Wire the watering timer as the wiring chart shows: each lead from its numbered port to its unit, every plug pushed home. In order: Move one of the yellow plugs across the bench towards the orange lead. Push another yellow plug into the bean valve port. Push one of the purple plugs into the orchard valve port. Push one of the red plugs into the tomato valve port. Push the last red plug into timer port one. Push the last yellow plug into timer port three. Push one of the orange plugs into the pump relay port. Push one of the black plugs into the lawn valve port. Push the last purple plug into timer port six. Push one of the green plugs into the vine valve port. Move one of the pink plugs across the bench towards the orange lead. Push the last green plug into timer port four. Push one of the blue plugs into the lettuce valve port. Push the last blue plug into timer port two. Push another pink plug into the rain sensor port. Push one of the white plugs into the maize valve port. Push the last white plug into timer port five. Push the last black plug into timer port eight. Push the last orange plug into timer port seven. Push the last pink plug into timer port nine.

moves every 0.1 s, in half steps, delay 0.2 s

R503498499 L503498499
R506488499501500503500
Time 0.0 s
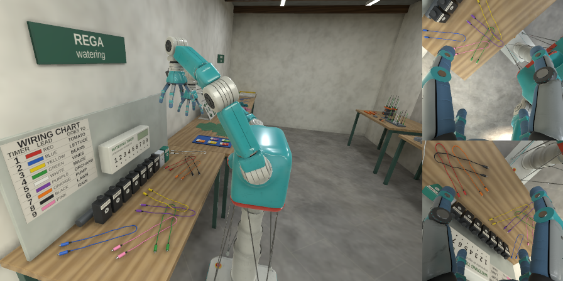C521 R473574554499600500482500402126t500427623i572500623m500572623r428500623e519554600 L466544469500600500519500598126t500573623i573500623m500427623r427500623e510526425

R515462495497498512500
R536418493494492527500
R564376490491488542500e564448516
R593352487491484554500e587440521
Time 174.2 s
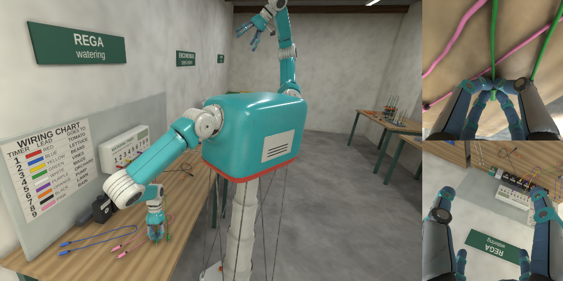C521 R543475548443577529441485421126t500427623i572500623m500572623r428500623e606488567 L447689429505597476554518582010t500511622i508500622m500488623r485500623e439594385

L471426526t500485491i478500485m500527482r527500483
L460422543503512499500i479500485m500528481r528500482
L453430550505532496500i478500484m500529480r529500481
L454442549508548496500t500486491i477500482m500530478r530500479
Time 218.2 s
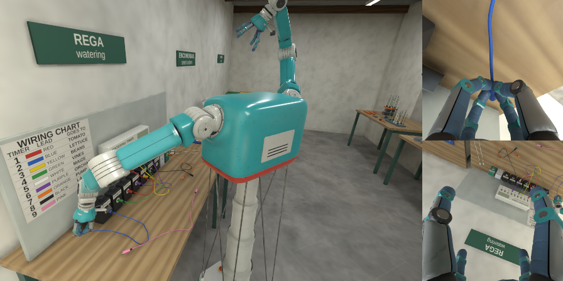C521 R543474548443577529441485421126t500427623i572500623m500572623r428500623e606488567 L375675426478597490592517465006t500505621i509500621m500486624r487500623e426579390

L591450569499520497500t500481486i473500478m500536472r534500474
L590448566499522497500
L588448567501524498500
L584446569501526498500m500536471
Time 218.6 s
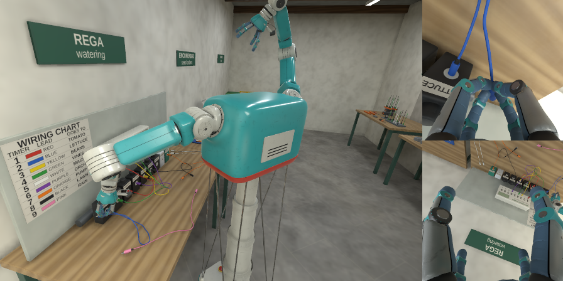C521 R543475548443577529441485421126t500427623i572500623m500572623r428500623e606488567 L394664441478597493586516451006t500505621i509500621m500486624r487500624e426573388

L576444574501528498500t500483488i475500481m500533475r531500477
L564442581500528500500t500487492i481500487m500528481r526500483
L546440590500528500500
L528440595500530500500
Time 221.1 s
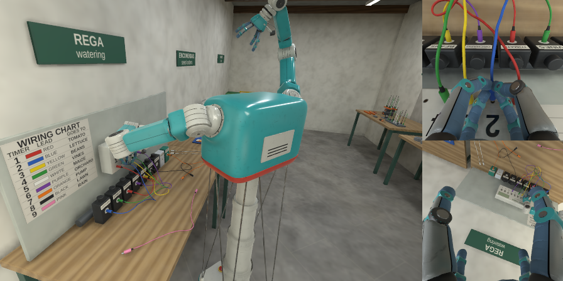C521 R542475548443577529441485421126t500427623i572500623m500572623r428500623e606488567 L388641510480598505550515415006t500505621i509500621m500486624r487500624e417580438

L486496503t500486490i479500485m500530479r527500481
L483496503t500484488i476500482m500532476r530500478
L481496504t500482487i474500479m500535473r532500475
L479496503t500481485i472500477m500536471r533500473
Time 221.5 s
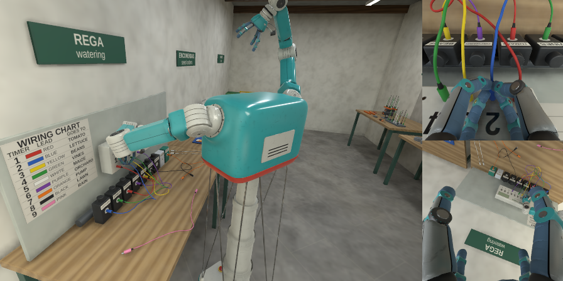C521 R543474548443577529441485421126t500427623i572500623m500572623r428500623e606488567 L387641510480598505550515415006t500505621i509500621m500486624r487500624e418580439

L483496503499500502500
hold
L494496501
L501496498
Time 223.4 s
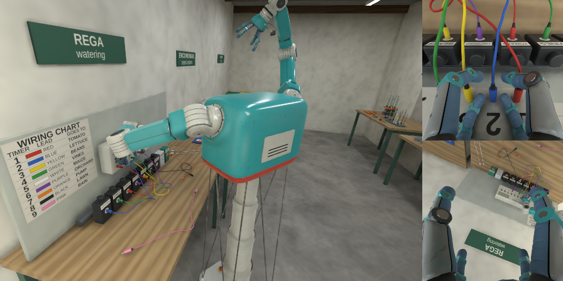C521 R543474548443577529441485421126t500427623i572500623m500572623r428500623e606488567 L388641510480598505550514414049t500531623i531500623m500469623r470500623e418580439

L491492499t500499500
L494488498r494500500
L506476494m500496500
L522462485m500497501r496500501
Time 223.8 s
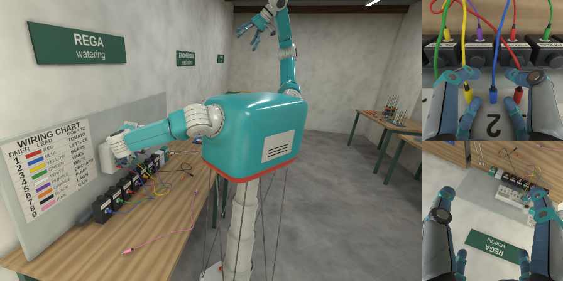C521 R543475548443577529441485421126t500427623i572500623m500572623r428500623e606488567 L388641510479598505550515414053t500531623i531500623m500465623r466500623e418580439

L545450467m500501501r500500501
L561448444m500505500r506500500
L566466414501494498500m500506500r507500500e492476411
L565494394501488498500m500505500
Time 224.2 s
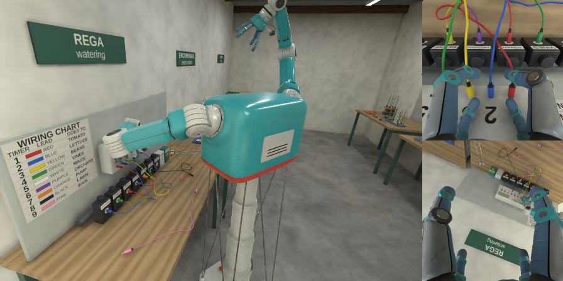C521 R542475548443577528441485421126t500427623i572500623m500572623r428500623e606488567 L394633505479598505550515415055t500531623i532500623m500463623r462500623e416577430

L561522389499480497500
L557544391498476499500
L549556396498472499500
L543562399498470499500
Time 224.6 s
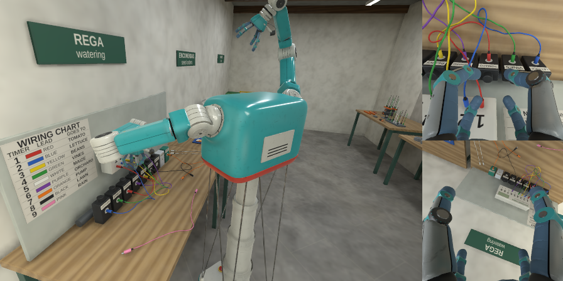C521 R542475548443577529441485421126t500427623i572500623m500572623r428500623e606488567 L408634484479598503559515420049t500531623i532500623m500468623r468500623e417574409

L535568399498468499500
L525570399498466499500
L517572401500464500500
L510572401499464502500
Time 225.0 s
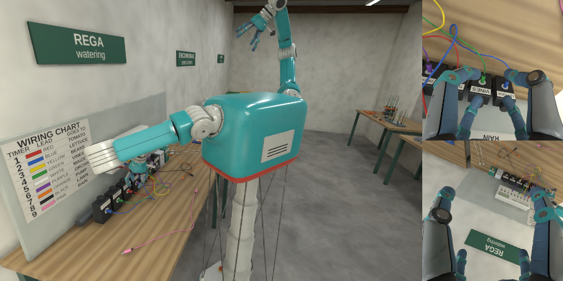C521 R542475548443577529441485421126t500427623i572500623m500572623r428500623e606488567 L417648462480598498575514436049t500531623i532500623m500469623r468500623e423575393

L506568399498464503500
L506564396498464503500e527494455
L510556394499468502500
L516548396499472502500
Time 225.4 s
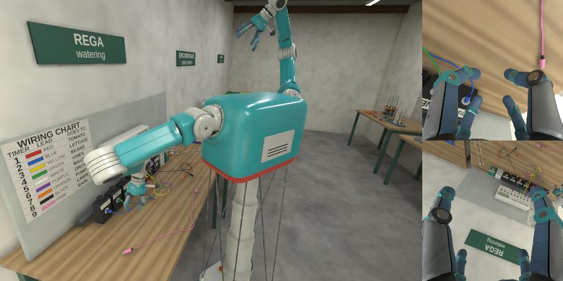C521 R542475548443577529441485421126t500427623i572500623m500572623r428500623e606488567 L419666438480597491591515461049t500531623i532500623m500469623r468500623e430575382

L521538406501478503500
L521530421501484503500
L516526443499490502500
L511522464
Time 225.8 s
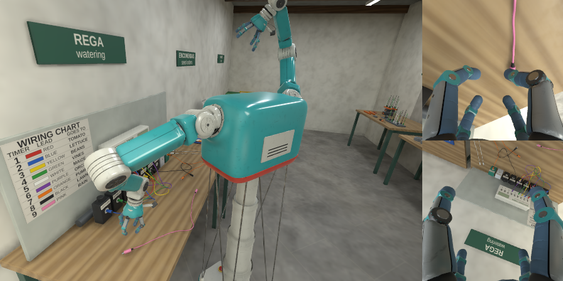C521 R543474548443577529441485421126t500427623i572500623m500572623r428500623e606488567 L423674419480597488596516476049t500531623i532500623m500469623r468500623e436572373

L508512484
L503502495
L501498498
hold
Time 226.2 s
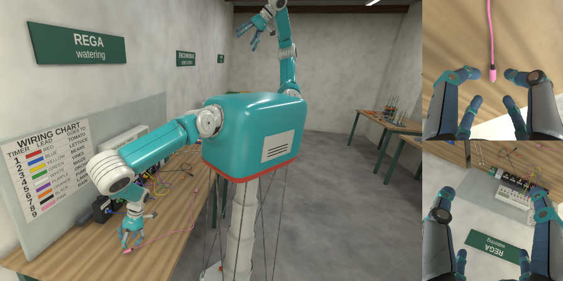C521 R543475548443577529441485421126t500427623i572500623m500572623r428500623e606488567 L425679413480597487596517478049t500531623i532500623m500469623r468500623e438573372

L500500500t500496500i496500500m500504500r504500500
L502516501500498500500t500495500m500505500r505500500
L503534502t500495500i496500500m500505500r505500500
L502538501t500495500i496500500m500505500r505500500
L499534502t500495500i496500500m500505500r505500500
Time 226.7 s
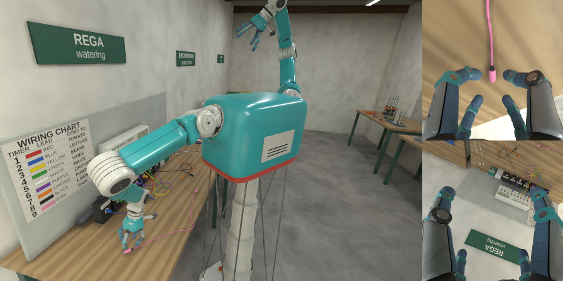C521 R543475548443577529441485421126t500427623i572500623m500572623r428500623e606488567 L425681413480597486596517479042t500527623i529500623m500472623r472500623e439577372

L500524500502498501500t500495500i496500500m500505500r505500500
L502514501t500495500i496500500m500505500r505500500
L500506500t500495500i496500500m500505500r505500500
L500502500t500495500i496500500m500505500r505500500
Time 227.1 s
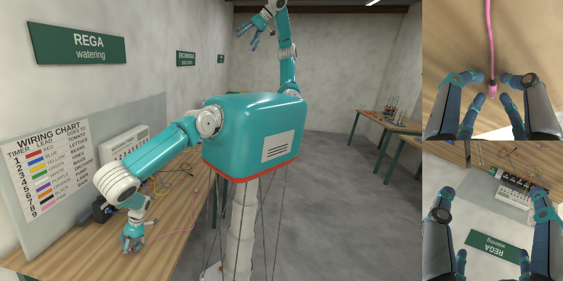C521 R542475548443577529441485421126t500427623i572500623m500572623r428500623e606488567 L425688413480597487597517480030t500521623i524500623m500477623r477500623e441582373

L501502498t500495500i496500500m500506500r505500500
L499504497t500496501i496500501m500506500r505500500
L499504497t500496501i496500501m500506500r506500500
L499504497t500496501i497500501m500506500r506500500
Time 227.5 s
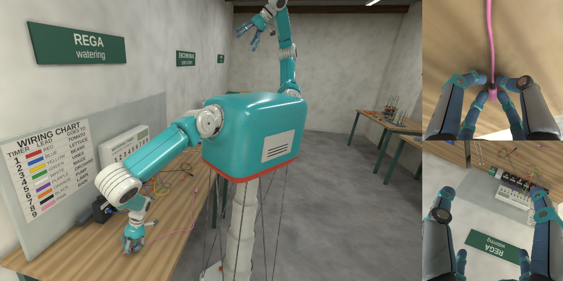C521 R543475548443577529441485421126t500427623i572500623m500572623r428500623e606488567 L425689413480597487596517480018t500514623i519500622m500483624r483500623e441583373

Lt500495500i496500500m500501499r501500499
Lt500501500i495500500r500500499
hold
Lt500502500i496500500
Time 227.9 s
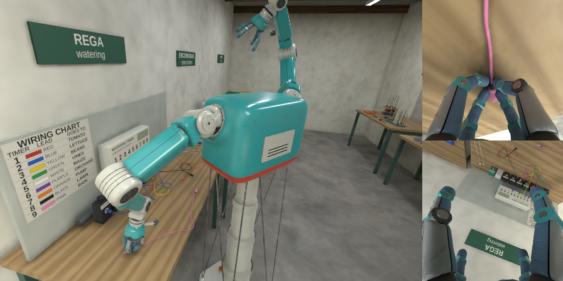C521 R543475548443577529441485421126t500427623i572500623m500572623r428500623e606488567 L425689413480597487597517480011t500509623i514500623m500484624r485500623e441583373

Lt500496498i495500497m500508496r507500496
Lt500487492i482500489m500521488r521500488
Lt500479486i472500479m500531478r531500479
L499500497t500478485i470500477m500533476r532500476
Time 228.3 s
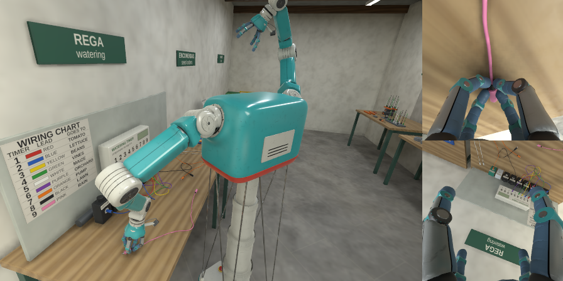C521 R543475548443577529441485421126t500427623i572500623m500572623r428500623e606488567 L425690413480597487596517480009t500508622i512500622m500486623r486500622e441583373

hold
Lt500481486i472500478m500533475
hold
L498484499
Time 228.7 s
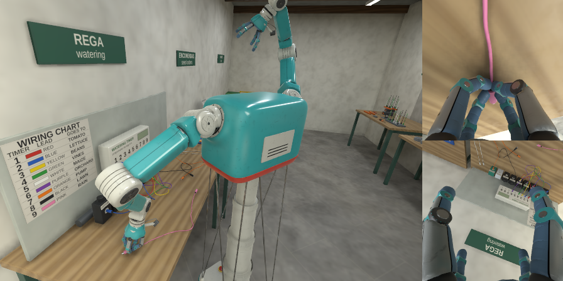C521 R543475548443577529441485421126t500427623i572500623m500572623r428500623e606488567 L425690413480597487596517480006t500505621i510500621m500486623r487500622e441583373

L499464502
L500440512500502500500t500485490i477500484m500528481r526500482
L502422523500504500500t500488492i480500487m500525484r523500485
L505412547500508500500
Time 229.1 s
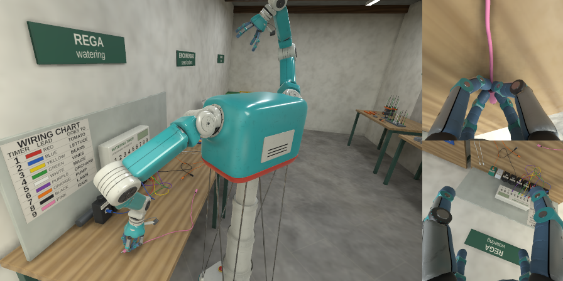C521 R542474548443577529441485421126t500427623i572500623m500572623r428500623e606488567 L425683414480597487596517480006t500505621i510500621m500486623r487500622e439578372

L508412568498512499500t500486491i478500485m500526483r524500484
L510418588498514499500t500484489i476500482m500529480r527500481
L515428598500514500500
L517436605500512500500t500487491i479500485m500526483r524500484
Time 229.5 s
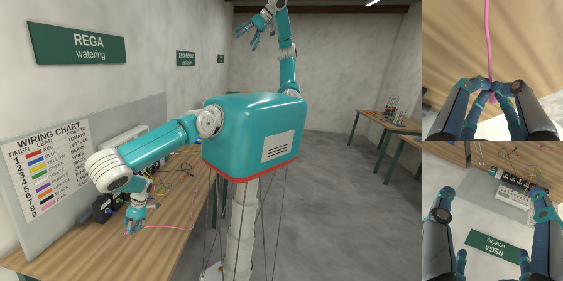C521 R543474548443577529441485421126t500427623i572500623m500572623r428500623e606488567 L427665428479597488595517472006t500505621i510500621m500486623r487500622e434572376

L518440607500510500500t500488492i480500487m500525484r523500485
L520444611500506500500
L522448612498504499500
L521452610
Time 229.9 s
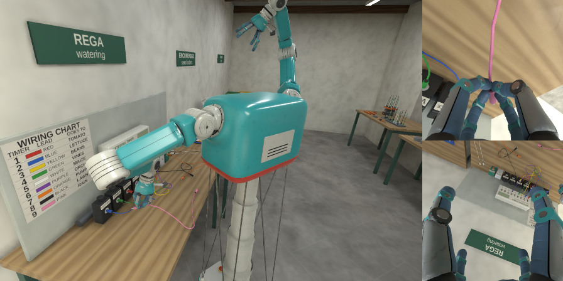C521 R543474548443577529441485421126t500427623i572500623m500572623r428500623e606488567 L430653451478597490592517466006t500505621i510500621m500486623r487500622e429582389

L520456601500502500500e482540603
L518462589e484524594
L516468575e481502588
L512474558e480486571
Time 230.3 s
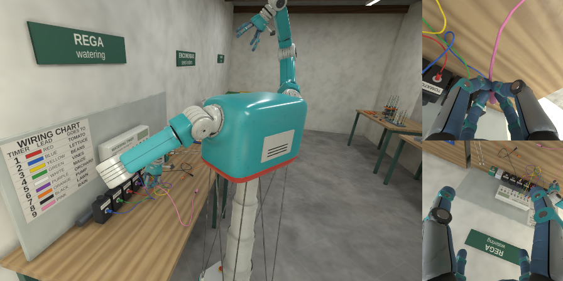C521 R542475548443577529440485421126t500427623i572500623m500572623r428500623e606488567 L434645471478597489592517464006t500505621i510500621m500486623r487500622e424591410

L509478542e482480553
L506488523e489486531
hold
R502496497
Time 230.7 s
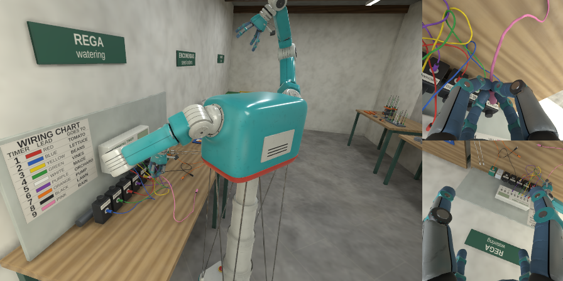C521 R542475548443577529441485421126t500427623i572500623m500572623r428500623e606488567 L436640483478597489592517464006t500505621i510500621m500486623r487500622e421588422

hold
hold
hold
B500500497
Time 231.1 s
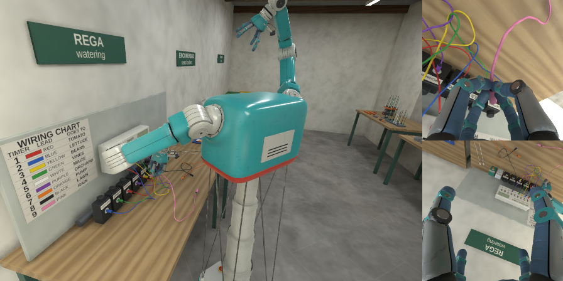C521 R543475548443577529441485421126t500427623i572500623m500572623r428500623e606488567 L436640483478597490592517464006t500505621i510500621m500486623r487500622e421588422

B501500489
L501496498 B502500477
B502500465
L502496501 B503499455
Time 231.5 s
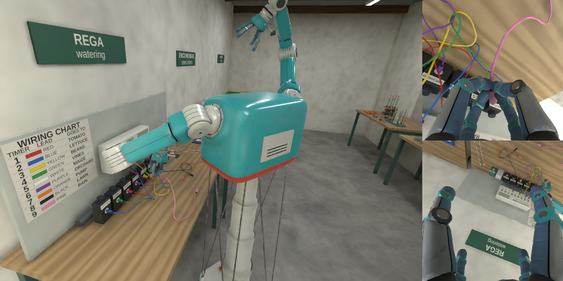C521 R544474548444577530438485423126t500427623i572500623m500572623r428500623e608488566 L436640486478597490591517462006t500505621i510500621m500486623r487500622e419588426

R503498499 B504497446
B504496438
L501498503 B505495433
B505493429
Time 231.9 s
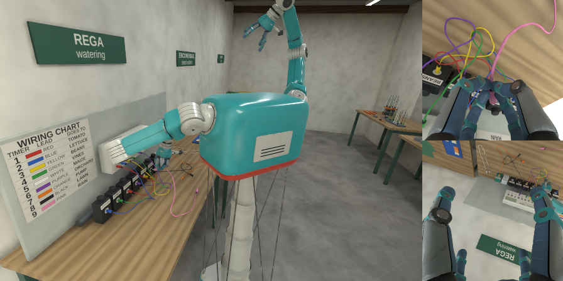C521 R557475549450577540425485435126t500427623i572500623m500572623r428500623e621488556 L439640507476597494583517446006t500505621i510500621m500486623r487500622e413588447

R501496498 B506491428
L500496500 B506489427
B505487429
R502498501 B505485432
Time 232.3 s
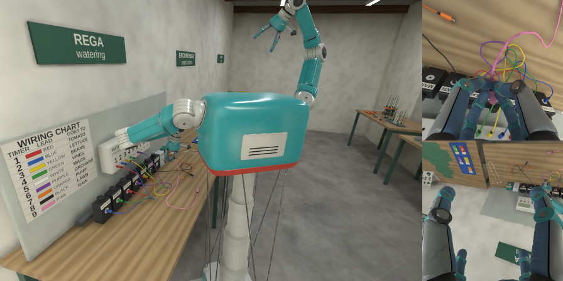C521 R572474547459577549414485452126t500427623i572500623m500572623r428500623e638488539 L448640531476597500570517430006t500505621i510500621m500486623r487500622e410588482

B504483435
B504480442
B503478446
B502477453
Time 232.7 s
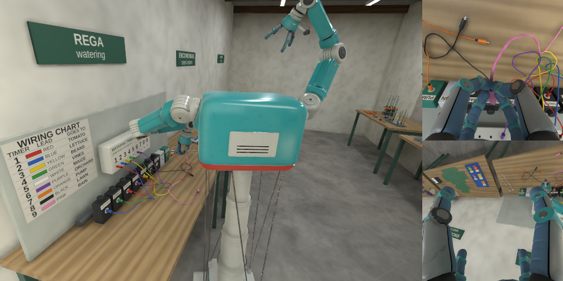C521 R586475542471577557405485472126t500427623i572500623m500572623r428500623e649489520 L462640554476597505553517417006t500505621i510500621m500486623r487500622e414588515

L499498497 B501475464
B500473472
B498472482
B497471490
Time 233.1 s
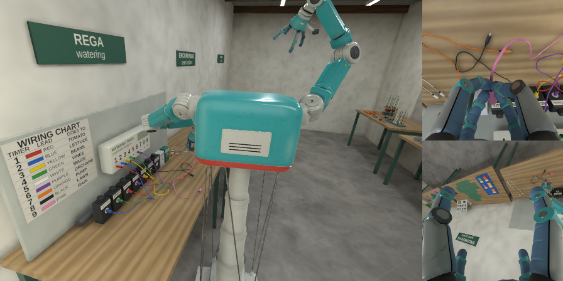C521 R595474538480577561402485486126t500427623i572500623m500572623r428500623e653488507 L474640568477597508540517410006t500505621i510500621m500486623r487500622e420588536

L498496496
hold
hold
hold
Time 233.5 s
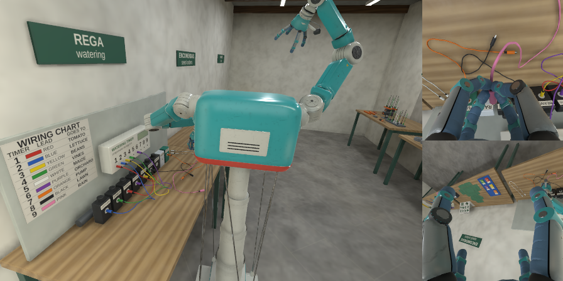C521 R596474538480577561402485487126t500427623i572500623m500572623r428500623e654488506 L475640569477597508539517409006t500505621i510500621m500486623r487500622e421588538

hold
hold
L499496497
R499496497
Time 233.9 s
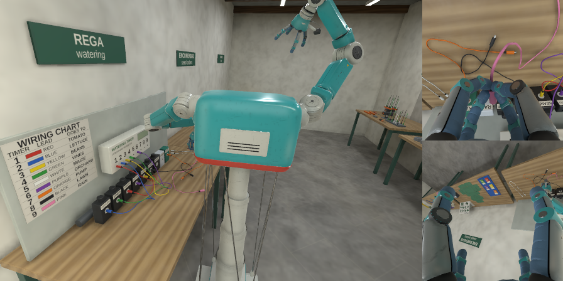C521 R596475538480577561402485487126t500427623i572500623m500572623r428500623e654489506 L475640569477597508539517409006t500505621i510500621m500486623r487500622e421588537

hold
hold
L482500510 B500500500
L462502521500498500500
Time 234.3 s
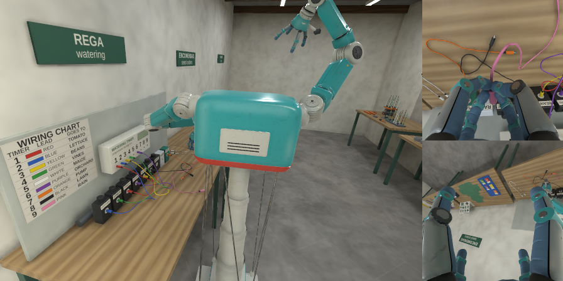C521 R596475538481577561402485488126t500427623i572500623m500572623r428500623e654488506 L475640569477597509538517409006t500505621i510500621m500486623r487500623e421588537

L448518533500494500500
L436534539500492500500
L434560543501490498500
L435580548503488499500t500487491i479500486m500526483r524500484
